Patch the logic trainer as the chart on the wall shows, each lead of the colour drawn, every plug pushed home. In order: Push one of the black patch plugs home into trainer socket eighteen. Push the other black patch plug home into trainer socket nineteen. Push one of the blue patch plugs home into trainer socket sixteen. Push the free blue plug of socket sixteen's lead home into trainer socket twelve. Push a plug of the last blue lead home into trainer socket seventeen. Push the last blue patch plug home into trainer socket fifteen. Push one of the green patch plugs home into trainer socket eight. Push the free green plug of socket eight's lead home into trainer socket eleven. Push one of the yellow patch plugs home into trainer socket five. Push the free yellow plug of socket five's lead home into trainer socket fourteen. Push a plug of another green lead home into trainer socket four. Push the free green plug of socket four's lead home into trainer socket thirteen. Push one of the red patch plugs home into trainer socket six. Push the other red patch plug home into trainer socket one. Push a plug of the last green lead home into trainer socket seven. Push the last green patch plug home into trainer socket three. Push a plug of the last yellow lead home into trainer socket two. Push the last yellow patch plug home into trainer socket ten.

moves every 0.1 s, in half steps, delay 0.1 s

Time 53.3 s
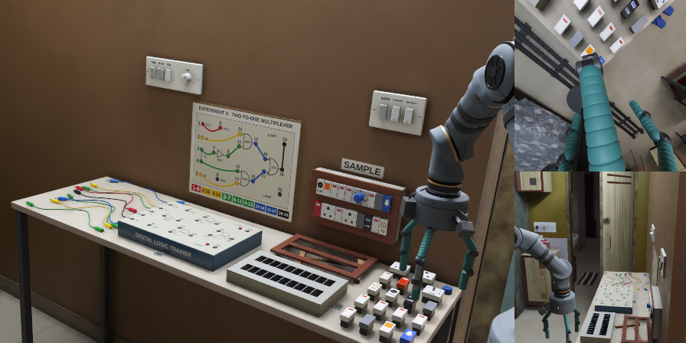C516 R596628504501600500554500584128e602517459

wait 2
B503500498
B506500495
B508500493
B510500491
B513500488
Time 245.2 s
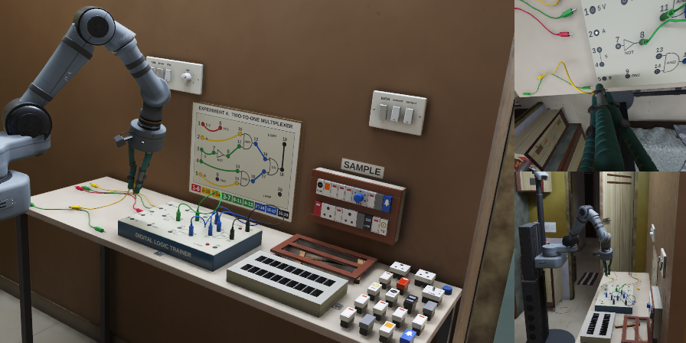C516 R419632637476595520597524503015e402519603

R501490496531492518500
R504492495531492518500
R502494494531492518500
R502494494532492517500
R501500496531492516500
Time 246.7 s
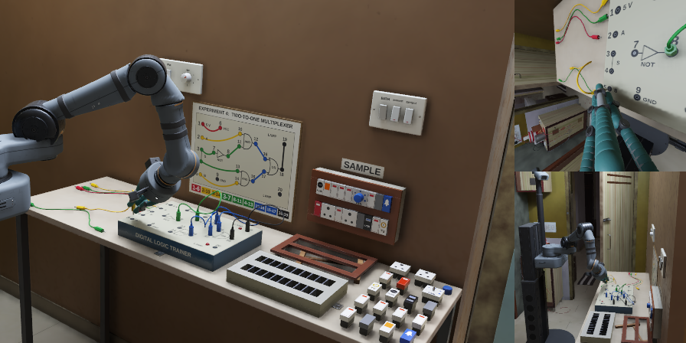C516 R420646635448564556585541532015e436544590

hold
R498504499
R496510499500502503500
R496512499
R496512499
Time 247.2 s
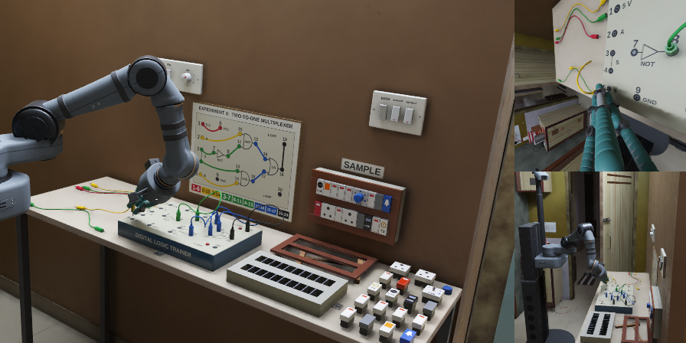C516 R419648635448564557585542531015e437546589

R497512500
R500510500
R501510498
R498510499
R498506499
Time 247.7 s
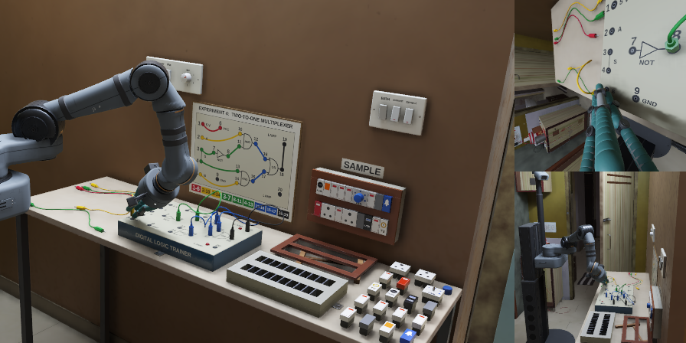C516 R419650635448563557585542531015e438548589

hold
hold
R498504499497498498500
R498504499494500495500
R498506499487500490500
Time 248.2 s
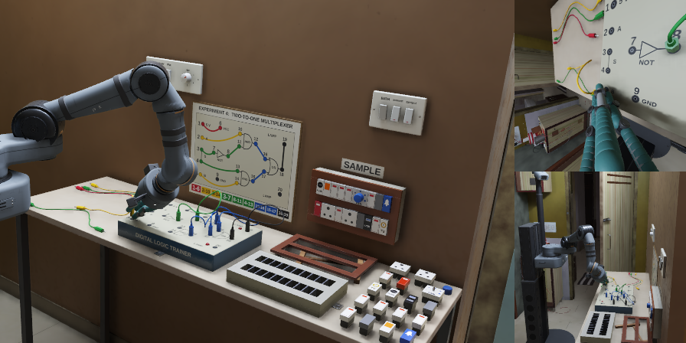C516 R419650635449564557586541530015e437547590

R498506499482498484500
R498506499479498482500
R498506499479500482500
R501506498482500487500
R501506498489498492500
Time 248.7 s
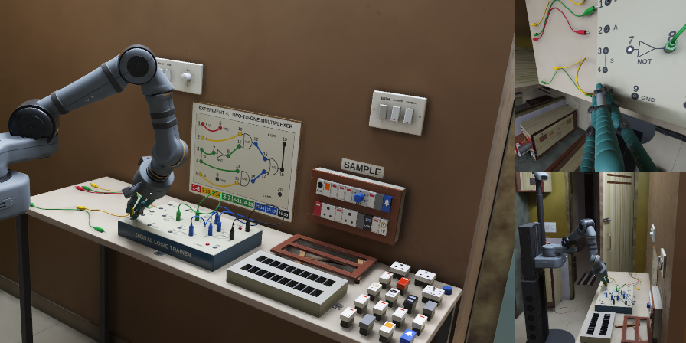C516 R418651635458578547591534525015e429539595

R501508498494498495500
hold
R501504498
R501502498497500498510
R500500500494500495506
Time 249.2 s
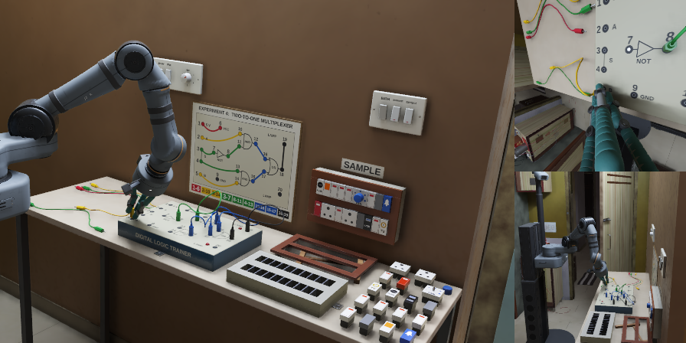C516 R419651635460581544592532524017e426537597

R500496500489500492500
R497494500484498485500
R496494502477498480500
R494492505475498476500
R492490507474496475500
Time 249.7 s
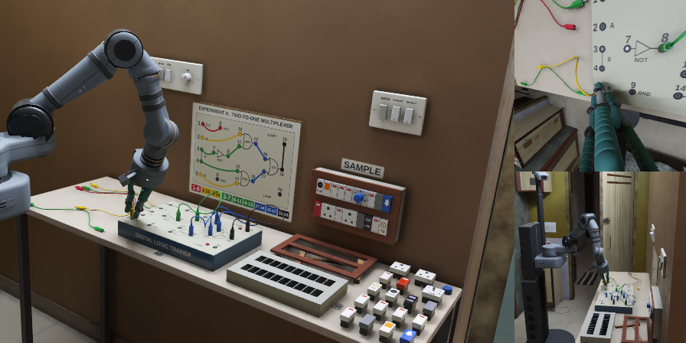C516 R418649635473592529595522520021e414529604

R494488508475494476500
R496486509477496478500
R495488506480496480500
R496492505485496486500
R499496502492500494500
